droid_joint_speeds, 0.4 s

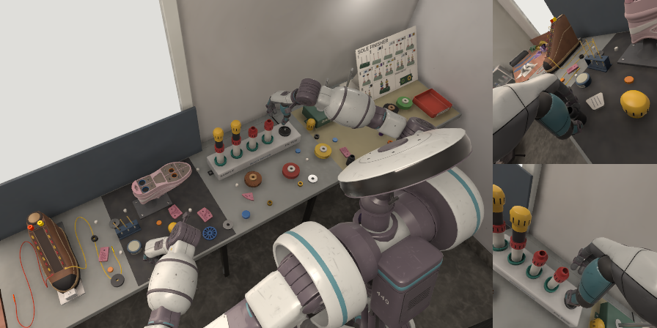R joints 66 46 -49 106 42 -74 38, 760 -211 228, 2 1 -100, 99 14 2, 50, tips 21 23 153, 34 93 155, 9 93 155. L joints 15 61 -22 120 16 -92 102, 504 480 41, 0 0 -100, -44 -90 0, 24, tips 22 -35 153, 34 -81 154, 9 -79 154. Torso joints 511. Base. Camera -110 476 1403, 50 -30 -81, -51 -86 1

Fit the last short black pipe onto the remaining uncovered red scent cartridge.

[-0.19, 0.43, 0.08, 0.12, 0.63, 0.46, -0.84, 0.58, 0.000, 0.000, 0.000, 0.000, 0.000, 0.000, 0.000, 0.000, 0.000, 0.07, 0.13, 0.11, 0.30, 0.19, -0.15, -0.15, 0.92, 0.000, -0.006, -0.002, 0.000, 0.003, -0.003, 0.001, 0.004, -0.001, 0.000, 0.000, 0.000, 0.000]
